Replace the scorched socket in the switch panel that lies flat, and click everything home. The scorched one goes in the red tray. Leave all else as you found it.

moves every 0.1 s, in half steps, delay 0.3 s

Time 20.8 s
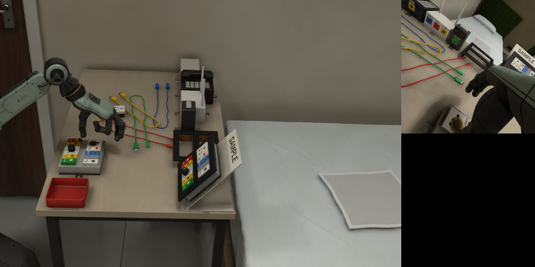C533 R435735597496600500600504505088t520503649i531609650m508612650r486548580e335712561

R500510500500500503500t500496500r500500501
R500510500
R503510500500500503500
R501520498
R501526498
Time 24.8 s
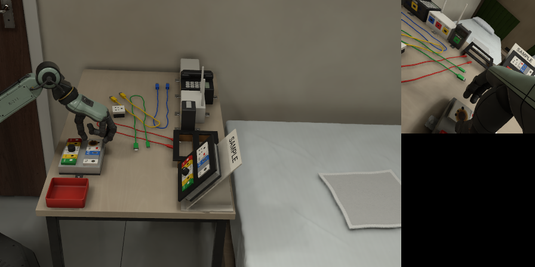C533 R431737597500600500600500505050t519522649i530591650m508591650r486548580e329713558

R498512499
R498516499
R500516500
R500512500
R500508500
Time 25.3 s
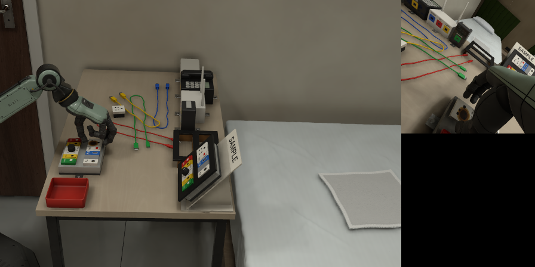C533 R431739596500600500600500505050t519522649i530591650m508591650r486548580e328713558

hold
hold
Rt500502500i500498500m500499500
Rt500505500i500495500m500495500
hold
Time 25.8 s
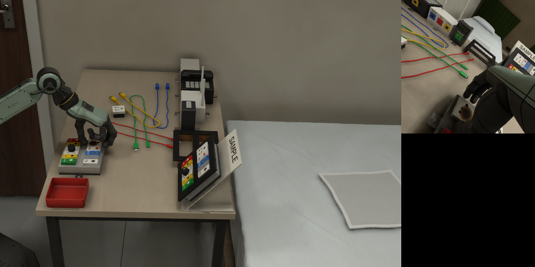C533 R431741596500600500600500505050t519522649i530591650m508591650r486548580e327713558

Rt500504500i500495500m500495500
Rt500499500i500495500m500495500
Rt500501500i500499500m501500500
Rt501511498i500496499m500497499r500500498
Rt502522495i499493498m500493497r500500496
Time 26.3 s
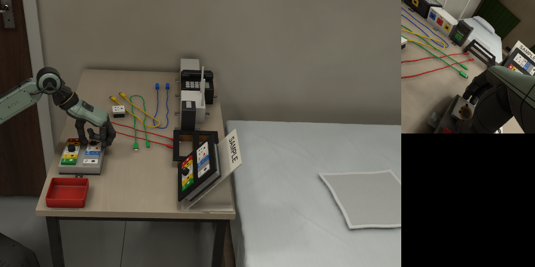C533 R431741596500600500600500505043t519524649i531586650m508586650r486548580e327713558

Rt502527493i499489497m499489496
Rt502525494i499488497r500500496
Rt502525494i499487497m499488496r500500497
Rr500500497
Rr500501497
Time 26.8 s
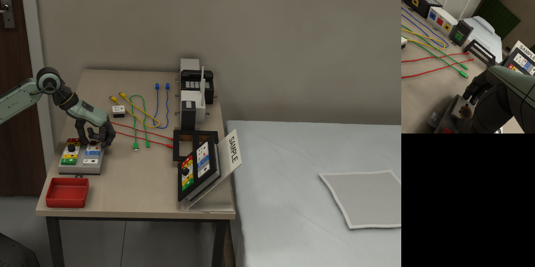C533 R431741596500600500600500505039t520526648i531585650m508585649r486548576e327713558

R500498500
R500488500t502526494r500501497
R500474500
R500464500r500501497
R501460498
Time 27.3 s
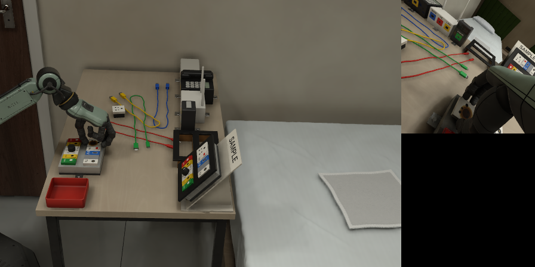C533 R431741596500600500600500505039t520526648i531584650m508584649r486549571e327713558

R498460490502500494500
R493460478505502485500r500501499
R486468449507506477500
R480478422508510472500
R479488405504512480500
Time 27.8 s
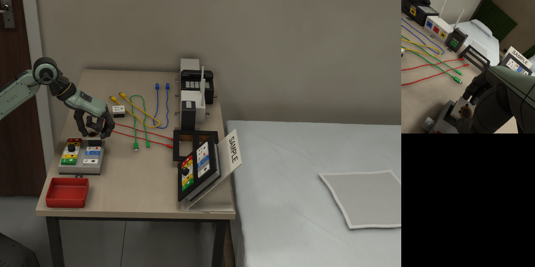C533 R431731595503600501600497505039t520526649i531584650m508584649r486551568e329713558

R480496401499514489500
R485504402497514497500
R485510402496512505500
R485512402495512512500
R486514403495514515500
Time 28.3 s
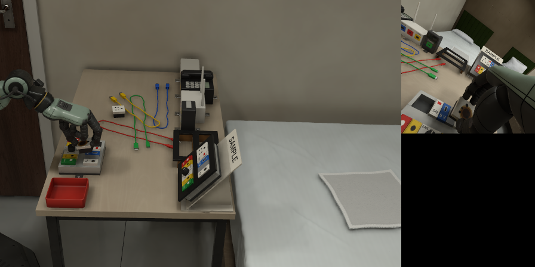C533 R426727572520598504598480494039t520526649i531584650m508584649r486551567e309712552

R489518409497512519500
R490522417499510523500
R493522438499508520500
R497520463499506513500
R499512483499502507500
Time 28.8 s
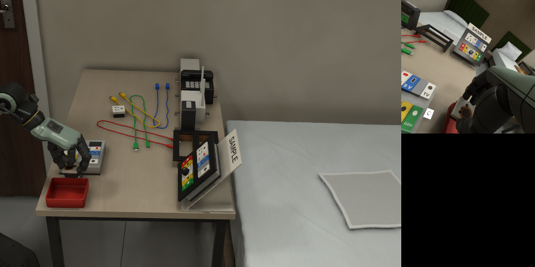C533 R422731546508600501598492484039t520526649i531584650m508584649r486551567e308712556

hold
R500500500
hold
R500502500
R499512502
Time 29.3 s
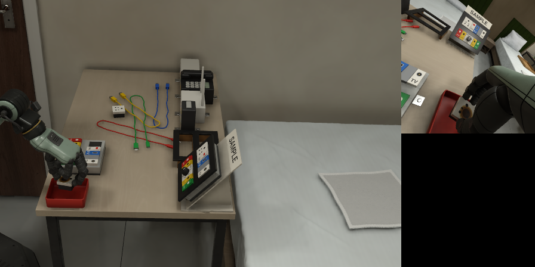C533 R421734539500600500598500481039t520526649i531584650m508584649r486551567e314713556

R497524500
R497534500
R497538500
R497534500
R497522500
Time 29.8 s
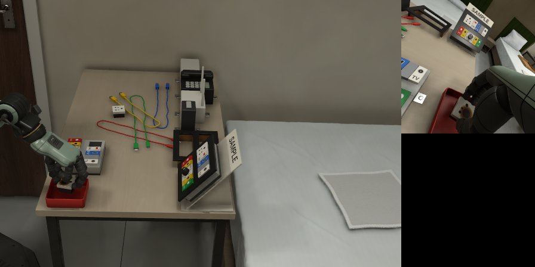C533 R420738539500600500598501481039t520526649i531584650m508584649r486551567e313713557

R500510500
hold
R500500500
hold
Rt501519496i499490498m500491498
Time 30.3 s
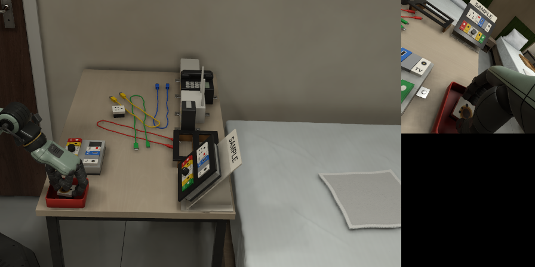C533 R420744539500600500598500481039t520526649i531584650m508584649r486551567e309712557

R500502500t500507499i500497499m500497499
Rt500499500i500501500m500501500
hold
R500502500i500501500
Rt500499500m500501500
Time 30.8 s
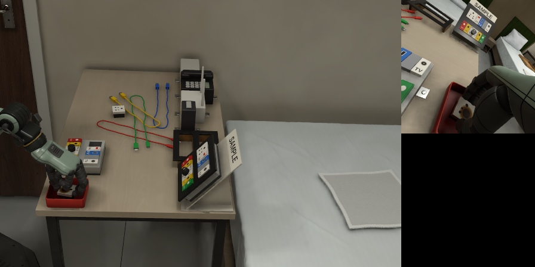C533 R420744539500600500598500481041t519525649i531585650m508585650r486551567e309712557

R500498500t500497500i500503500m500503500
R500484500t500493500i500507500m500507500r500499503
R502466501m500507500r500497507
R501452508498500496500t500497500m500504500r500497508
R502448523499498492500r500499507
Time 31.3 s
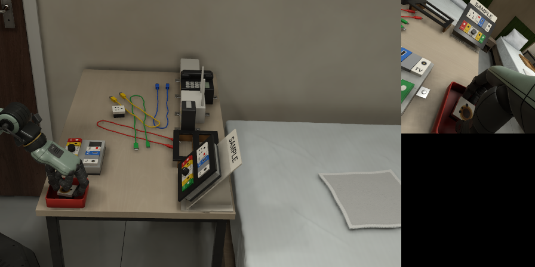C533 R420744539499600500598501481047t519522649i531588650m508588650r486551568e309712557

R504448551500494484500r500500505
R508452576501492480500
R511462591501490480500r500500502
R511472597503488481500
R513480598504488483500
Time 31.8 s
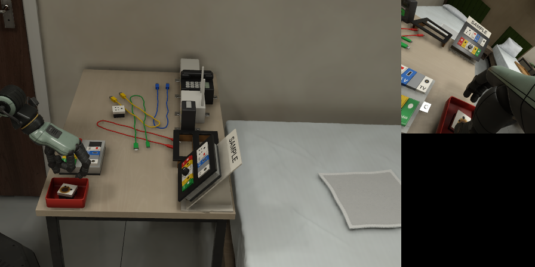C533 R421731547509600500598491484057t519518649i531594650m508594650r486548578e309712557

R513486601506488484500
R513492601507488485500
R514494600509488487500
R516496601509488487500
R516498601509488489500
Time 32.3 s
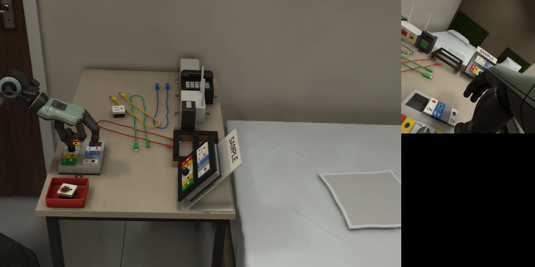C533 R425724575525597504597475493057t519518649i531594650m508594650r486548579e305712552

R516500601508488494500
R516502601507486498500
R517504602506486500500
R517506602503488503500
R520508602502488507500
